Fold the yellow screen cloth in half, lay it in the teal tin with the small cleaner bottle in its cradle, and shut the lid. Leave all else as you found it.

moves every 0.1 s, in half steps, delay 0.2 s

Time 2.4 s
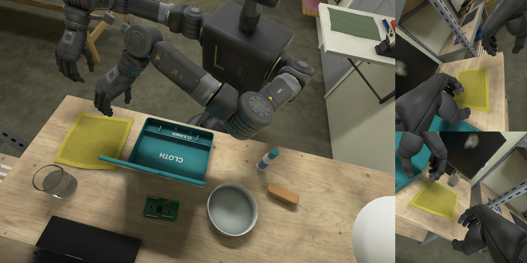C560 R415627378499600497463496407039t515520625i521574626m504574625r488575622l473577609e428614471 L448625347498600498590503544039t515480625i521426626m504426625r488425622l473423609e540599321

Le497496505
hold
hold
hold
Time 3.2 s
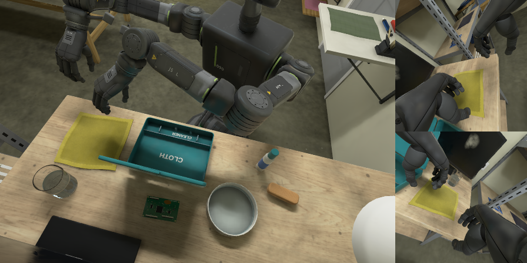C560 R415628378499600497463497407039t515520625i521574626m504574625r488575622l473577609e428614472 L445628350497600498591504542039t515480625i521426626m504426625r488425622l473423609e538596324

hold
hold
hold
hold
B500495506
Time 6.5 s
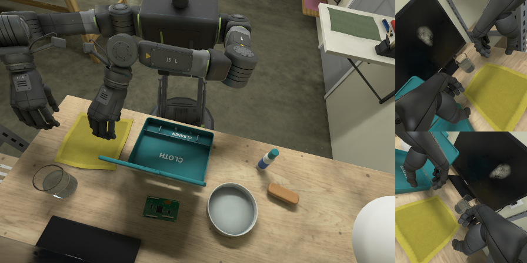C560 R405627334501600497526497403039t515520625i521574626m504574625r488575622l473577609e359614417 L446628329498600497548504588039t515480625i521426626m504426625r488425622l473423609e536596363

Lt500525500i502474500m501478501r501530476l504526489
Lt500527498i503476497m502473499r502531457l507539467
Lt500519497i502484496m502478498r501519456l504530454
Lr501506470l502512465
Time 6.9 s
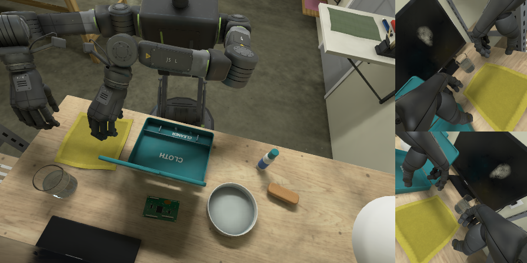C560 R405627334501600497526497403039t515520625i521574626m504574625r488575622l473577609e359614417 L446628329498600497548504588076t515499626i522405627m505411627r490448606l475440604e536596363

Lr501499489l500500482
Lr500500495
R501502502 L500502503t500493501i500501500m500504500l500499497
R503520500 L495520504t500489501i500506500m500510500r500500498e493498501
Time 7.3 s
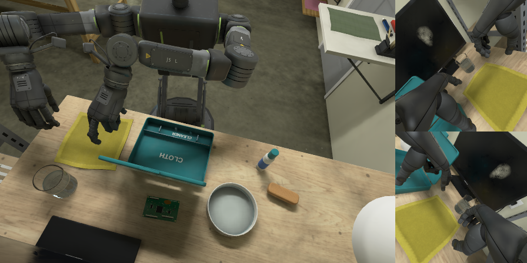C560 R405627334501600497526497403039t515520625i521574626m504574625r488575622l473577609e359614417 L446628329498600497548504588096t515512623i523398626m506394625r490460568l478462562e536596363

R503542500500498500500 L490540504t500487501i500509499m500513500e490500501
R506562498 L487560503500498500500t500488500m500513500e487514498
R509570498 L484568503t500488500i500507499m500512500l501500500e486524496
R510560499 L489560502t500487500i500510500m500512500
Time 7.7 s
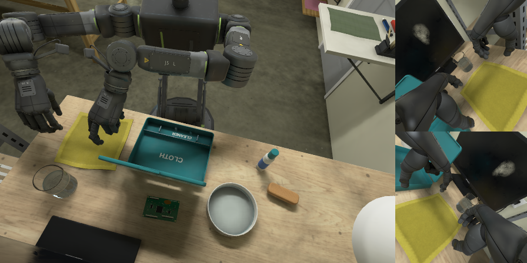C560 R405633334501600497526497404039t515520625i521574626m504574625r488575622l473577609e359616418 L444633329498600497548504588079t515500624i523407626m506405625r490460566l478461560e536596363

R508538501 L494538502t500486500i500513500m500512500
R507516502 L498516504i500512500m500512500
Lt500497500i500505500m500505500
Lt500498500i500505500m500504500
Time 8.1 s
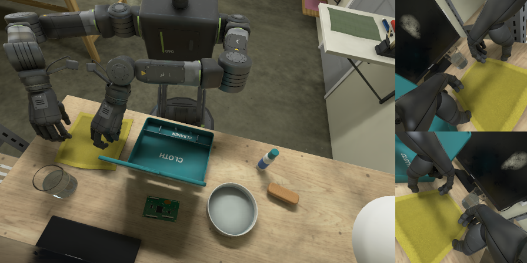C560 R407644333501600497527497404039t515520625i521574626m504574625r488575622l473577609e358618421 L442644329498600497547503588050t515484624i523419625m506419625r490460566l479461560e534601362

R501496502 Lt500496500m500502500l500500499
Lt501483497i500509499m500508498r500500497l500500498
Lt500497500i500502500m500502500r501500500l500500499
Lt500504500i500499500m500499500r500500501l500500501
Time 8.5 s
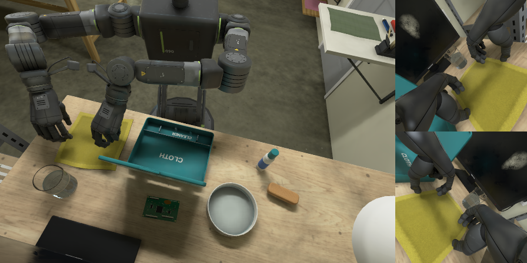C560 R407644333501600497527497404039t515520625i521574626m504574625r488575622l473577609e358618421 L442644330498600497547503588039t515480624i523425625m506425625r490460566l479461560e534601362

L505496503
hold
hold
L501496502
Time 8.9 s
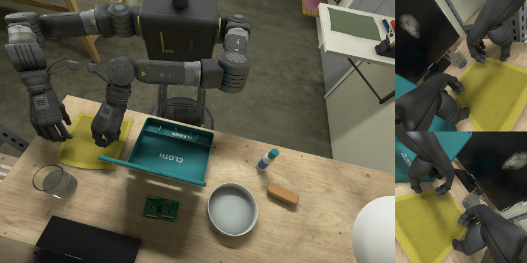C560 R407644333501600497527497404039t515520625i521574626m504574625r488575622l473577609e358618421 L442644330498600497547503588039t515480624i523426625m506426625r490460566l478461560e534601362

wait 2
R502506506 L502506506
R502520509 L502520509
R504532510 L502534509
R504536507498498501500 L502538506
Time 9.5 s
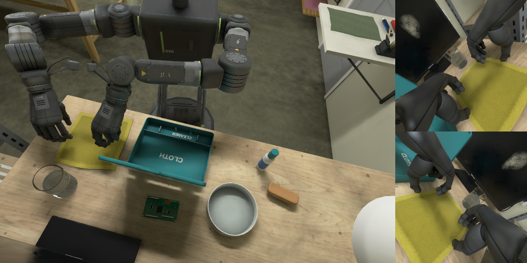C560 R407645333501600497527497404039t515520625i521574626m504574625r488575622l473577609e358618421 L442644330498600497547503588040t515481624i523426625m506426625r490460566l478461560e534601362

R502532506 L503532503
R503522503 L503522503
R501512502 L503512503
R501510502 L501510502
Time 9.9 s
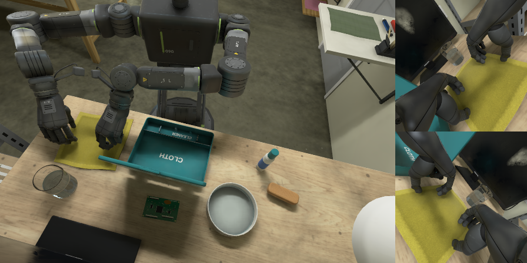C560 R407652335501600496528496404039t515520625i521574626m504574625r488575622l473577609e357620424 L442652331498600497547503588040t515481624i523426625m506426625r490460566l478461560e534605361

L503506500
R501506502t500500499
L503504500
hold
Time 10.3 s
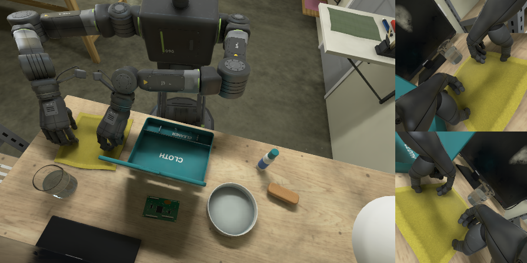C560 R407654335501600496528496404039t515520625i521574626m504574625r488575622l473577609e357620424 L442654331498600497547504588040t515481624i523426625m506426625r490460566l478461560e534607361

Lt500500501
Rt501502500i500496499m500497500r500496500l500497500 L501504502t500497500i500502500m500502500
Rt500504501i500494500m500495500r500495500l500495500 Lt500495500i500504500m500504500
Rr500495500l500495500
Ri500496500m500495500r500495500l500495500 Li500504500m500504500
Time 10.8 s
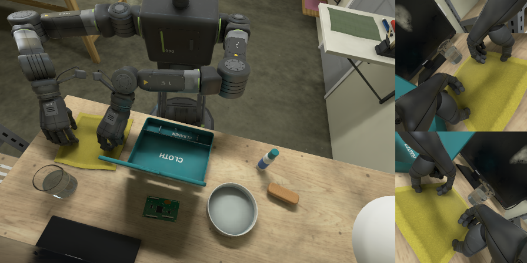C560 R407654335501600496528496404038t515519624i521573625m504573625r488573622l473576609e357620424 L442654331498600497547503588038t515480624i523426625m506426625r490460566l478461560e534607361

Rt500505500i500494500m500495500r500495500l500495500 Lt500496500i500504500m500504500
Rt501506500i500494500m500495500r500495500l500495500 Lt500496500i500504500
Rt501507500i500494500m500495500r500495500l500495500 Li500504500m500504500
Rt501507500i500494500m500495500r500495500l500495500 Lt501495500i500504500m500504500
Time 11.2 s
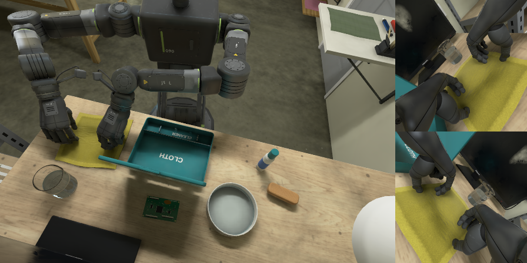C560 R407654335501600496528496404030t514521625i521566626m504567625r488567622l472569609e357620424 L442654331498600497547503588032t514478624i523431625m506431625r490460566l478461560e534607361

Rt500507500i500493500m500495500r500495500l500495500 Lt501495500i500504500m500504500
Rt500507500i500494500m500495500r500495500l500495500 Lt501495500i500505500m500504500
Rt500508499i500493499m500495500r500495500l500495500 Lt501495500i500505500m500504500
Rt501508499i500493499m500495500r500494500l500495500 Lt500494500i500505500m500504500
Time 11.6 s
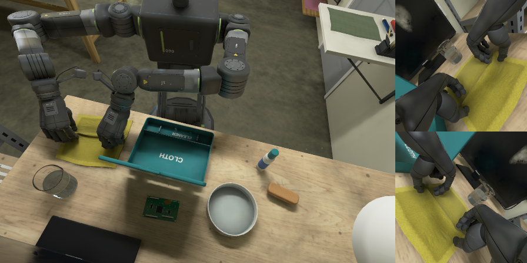C560 R407654335501600496528496404018t515527625i521559626m504561625r488561622l472563609e357620424 L442654331498600497547503588025t515475624i523435625m506435625r490460566l478461560e534607361

Rt501508500i500493500m500495500r500494500l500495500 Lt500494500i500505500m500504500
Rt501506500m500495500r500494500l500495500 Lt500494500i500505500m500504500
Rt500506500i500494499m500495500r500494500l500495500 Lt501494500i500506500m500504501
Rt500503499i500494498m500494499r500494500l500495500 Lt501493499i500506499m500505500
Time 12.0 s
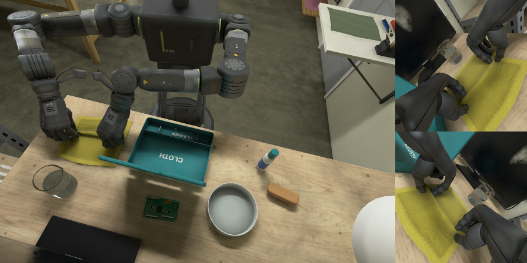C560 R407654335501600496528496404006t515533625i521553626m504555626r488554622l472557609e357620424 L442654331498600497547503588015t514471625i524441626m506440625r490460566l478461560e534607361

Rm500494499l501495500 Lt501493500i500507500m500505500
Rt500506499i499497499m500498499l501496500 Lt500493499i500507499m500506499
Rt502523492i498489495m500495497 Li499507499m500505500
Rt505539483i497480491m501492495 Lt500493499i499506498m500505499
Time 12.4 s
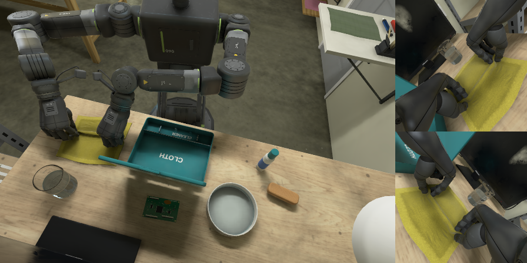C560 R407654335501600496528496404003t515533625i522551626m504551626r488548622l472551609e357620424 L442654331498600497547504588004t515466625i524446626m506445626r490460566l478461560e534607361

Rt507547473i497474487m501488493 Lt500498500m500506500
Lt500497499i499503499m500502499
Ri497474486 Lt502479493i496511496m499510495r500500498l501500498
Rm501488493 Lt504463482i493518491m498517489r500500497
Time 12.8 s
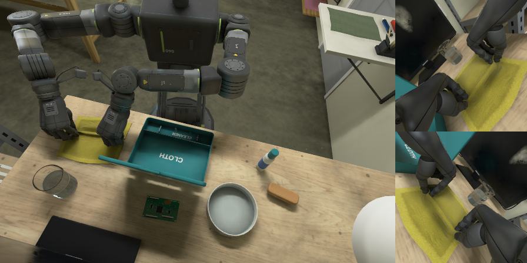C560 R407654335501600496528496404000t515536625i521550626m504551625r488547622l473549609e357620424 L442654331498600497547504588001t515465625i525449626m507448627r490460566l478461560e534607361

Lt507455474i492523488m497522486l501500497
Lt507455474r500500497l501500497
R501500502 L503502500r500500497
R501488502503502500500 L504490499r500500497l501500498
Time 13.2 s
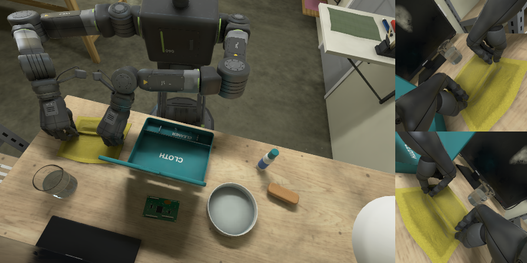C560 R407654335501600496528496404000t514536625i521551626m501551625r488547622l473549609e357620424 L442654331498600497547504588000t514463625i525452625m506449626r490460564l479461557e534607361

R500474500 L504474499r500500497l500500498
R500460500500502500500 L506458500l500500498
R501448504497502500500 L504448505496502501500r500499497l500500498e500470506
R501432504494500500500 L504434505494500502500l500499498e502460509
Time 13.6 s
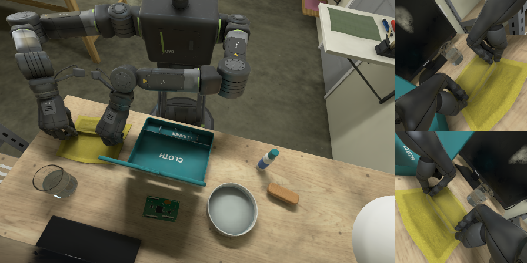C560 R407651334501600497527497404000t514536625i521551626m501551625r488547622l473549609e357620423 L442651330498600497547503588000t514462625i524451625m507449626r490460560l479461555e534606361

R501420504493500498500 L503420503493500504500r500499498l500499498
R500414503493500498500 L504414502493500504500r500499498
R500414503493500498500 L504416502493500504500l500499499e500446516
R501416502492500499500 L504418502493500504500r500499499l500499499e503440521
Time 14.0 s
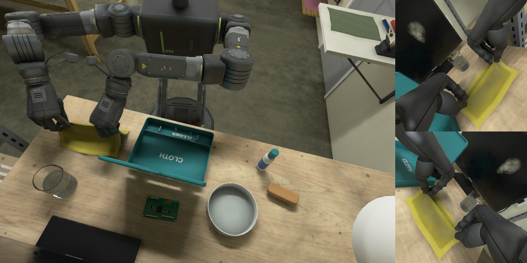C560 R407637335502600493526493404000t514536625i521552626m501551625r488547622l473549609e358618422 L442637331496600493548508588000t514462625i524451625m507449626r490459558l479460552e535599363

R503424503493500498500e505480490 L504422502493500504500t507457474r499499499e500448521
R503442503494500500500 L503442503
R503462503496500498500 L503462503r499499499
R501484502 L503484503498500501500
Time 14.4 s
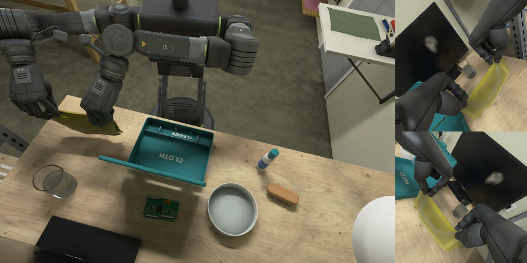C560 R407622335504599488526488404000t514537625i521552626m501551625r488547622l473549609e359615419 L442622331494599488547513587000t514462625i524451625m507449626r490458556l478459551e536588366

hold
Lr500499500
hold
hold
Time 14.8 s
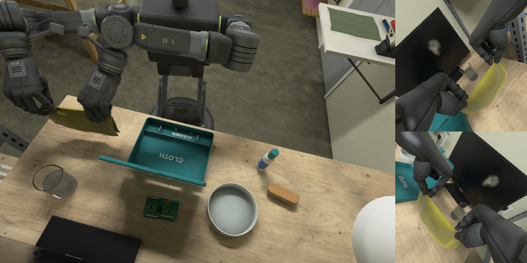C560 R407619335504599487526486404000t514537625i521552626m501551625r488547622l473549609e359613418 L442619331494599487547514587000t515462625i524451625m507449626r489457556l478459551e536586367

hold
hold
hold
hold
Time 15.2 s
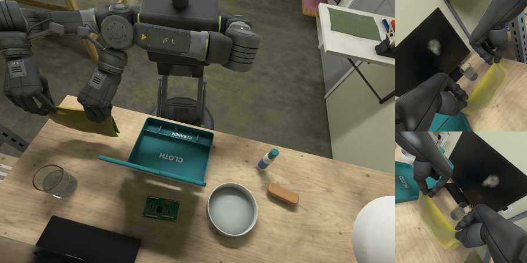C560 R407619335504599487526486404000t514537625i521552626m501551625r488547622l473549609e359613419 L442618331493599487547514587000t515462625i524451625m507449626r490457556l478459551e536586367

hold
hold
hold
hold
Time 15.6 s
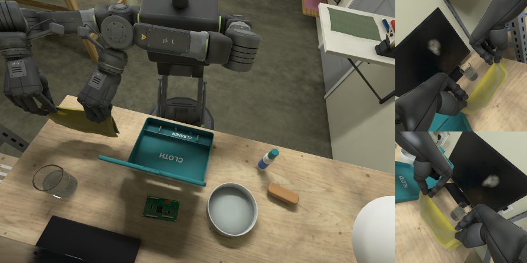C560 R407619335504599487526486404000t514537625i521552626m501551625r488547622l473549609e359613419 L442619331493599487547514587000t515462625i524451625m507449626r490457556l478459551e536586367

hold
hold
hold
hold
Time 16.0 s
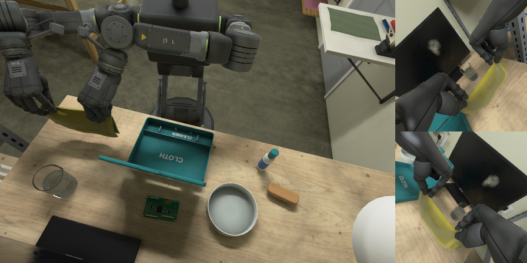C560 R407619335504599487526486404000t514537625i521552626m501551625r488547622l473549609e359613419 L442619331493599487547514587000t515462625i524451625m507449626r490457556l478459551e536586367

hold
hold
R522496504 L525498502500502500500e518492500
R548498506500502500500 L549498502e545486500
R582498508500504503500 L582498503500504500500
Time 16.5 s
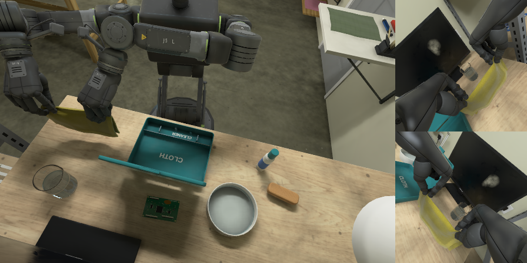C560 R407619335504599487526486404000t514537625i521552626m501551625r488547622l473549609e359613419 L442619331493599487547514587000t515462625i524451625m507449626r490457556l478459551e536586367

R603498508500506503500 L603498502500506500500
R616498510 L616498502500506500500
R616498510500506500500 L617498503500506500500e611512509
R614498512500506500500 L616500505502506499500e608512517
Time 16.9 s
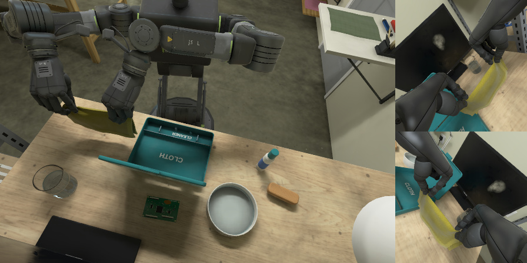C560 R424619336503599487523487404000t514537625i521552626m501551625r488547622l473549609e362611411 L459619331493599487550514585000t515462625i524451625m507449626r490457556l478459551e551585366

R617498512500506500500 L617500506502506499500e612518524
R618500513500506500500 L619500505500506500500e609526530
R617500512500506500500 L619500502500506500500e605526538
R617502512500506500500 L619500502502506499500
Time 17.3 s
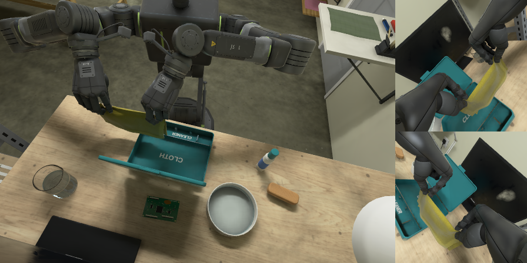C560 R448619338502599487520487403000t514537625i521552626m501551625r488547622l473549609e372607395 L482619331492599488553514583000t515462625i524451625m507449626r490457556l478459551e574588370

R611504509 L612504503502506499500
R594522508498504501500 L595524502
R568540502 L567540497500502500500
R533554492500502500500 L533552489500502500500
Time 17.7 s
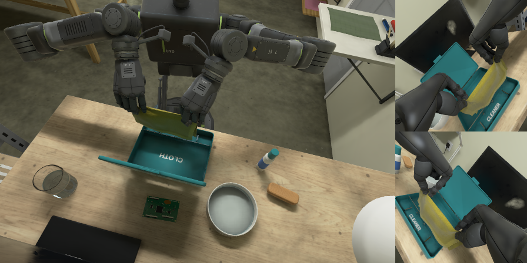C560 R471620339502599486516486402000t514537625i521552626m501551625r488547622l473549609e389600380 L505620332492599488557514581000t515462625i524451625m507449626r490457556l478459551e594594378

R504556483 L507554481
R488546471 L491544471
R485534462 L488530462e483508483
R486526457 L487522458
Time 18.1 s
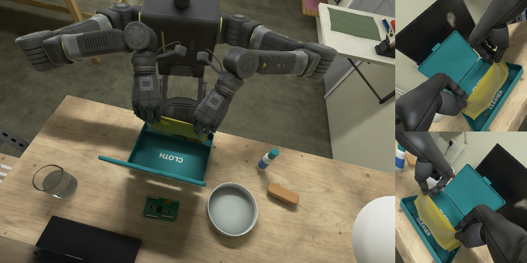C560 R478630337501599486515486402000t514537625i521552626m501551625r488547622l473549609e396603375 L511631329492599489557514581000t515462625i524451625m507449626r490457556l478459551e602602382

R486524457 L490522458
R484526458497500500500 L490524458497500503500
R486528459 L490526461
R485530462494500500500 L491528463494500502500
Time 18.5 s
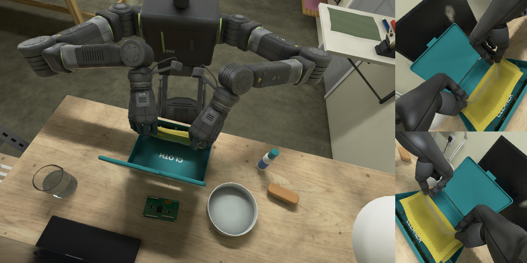C560 R475636328502599486515486402000t514537625i521552626m501551625r488547622l473549609e395608374 L509637320492599489557514581000t515462625i524451625m507449626r490457556l478459551e599604378

R485530462494500500500 L491528465494500502500
R488528465494500500500 L492528467494500502500
R489528467494500500500 L494526468495500504500
R489524472 L495520473
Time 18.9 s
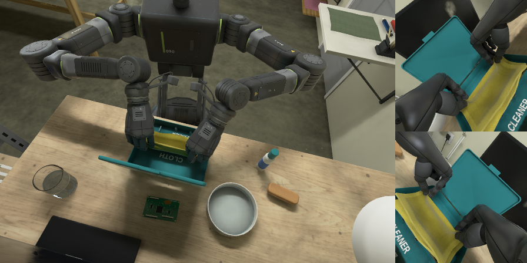C560 R473642320502598483515483403000t514537625i521552626m501551625r488547622l473549609e393612375 L507643312490598486557517580000t515462625i524451625m507449626r490457556l478459551e596608375

R490518477496500498500 L494516478497500503500
R494508487 L495508488
hold
hold
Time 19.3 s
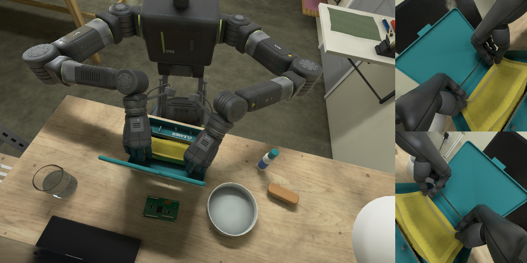C560 R472647314503598480515480403000t514537625i521552626m501551625r488547622l473549609e393616375 L506647306488598484557520580000t515462625i524451625m507449626r490457556l478459551e594612373

hold
L501498502
hold
L500498500
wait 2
